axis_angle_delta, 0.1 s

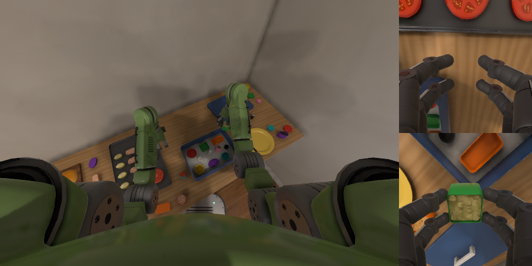R 540 -162 146, 0 0 -100, 25 97 0, 41, tips 18 -29 146, 18 28 146, -18 28 146, -18 -29 146. L 427 217 123, 0 -1 -100, 89 46 0, 30, tips 19 23 146, 18 -23 147, -18 -23 147, -18 23 147. Base. Head 0 60. Camera 100 0 815, 49 0 -87, 0 -100 0

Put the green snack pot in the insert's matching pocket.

right position: -2.2 3.0 0.5; rotation: 0.00 0.04 1.00 8.9; gripper: 2.6; thumb: 0.0 0.9 -0.2; index: 0.0 -1.2 -0.3; middle: 0.0 -1.2 -0.3; ring: 0.0 1.3 -0.3
left position: 0.0 0.0 0.0; gripper: 3.0; thumb: 0.0 0.0 0.0; index: 0.0 0.0 0.0; middle: 0.0 0.0 0.0; ring: 0.0 0.0 0.0
base: 0.0 0.0 0.0
